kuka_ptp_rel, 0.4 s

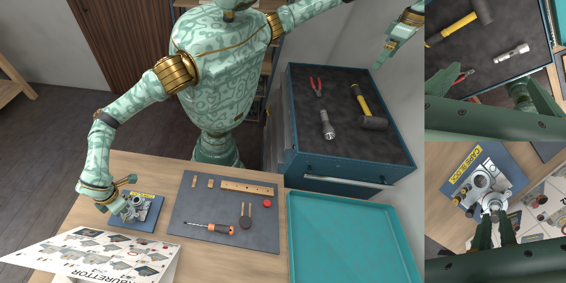R joints -40 42 58 111 106 -128 -75, 162 -596 152, 0 0 -100, 99 16 0, 14. L joints 138 54 -114 87 160 -129 77, 458 361 476, 0 0 -100, 0 -100 0, 110. Torso joints 396. Base. Camera 554 -514 867, -45 39 -80, 66 75 0

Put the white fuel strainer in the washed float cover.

R: PTP_REL {A1 0.57, A2 -0.54, A3 -0.49, A4 -0.21, A5 -0.85, A6 0.17, A7 -0.57}
R: GRIP(0.3)
